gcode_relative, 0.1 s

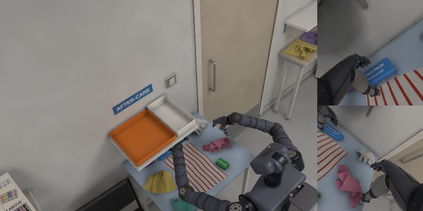R 575 -206 165, 0 0 -100, 100 0 0, 96, tips 15 -12 123, 21 106 124, 4 106 125, -13 107 122, -28 104 102. L 776 114 57, 18 0 -98, -98 0 -18, 86, tips 15 4 124, 21 -97 125, 4 -97 125, -12 -98 121, -28 -98 105. Base. Camera -274 777 1763, 60 -37 -71, -63 -77 -13

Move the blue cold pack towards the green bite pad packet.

T2 G91 G1 X3.8 Y-1.4 Z-0.2 A0.0 B0.8 C-0.2 S86.0
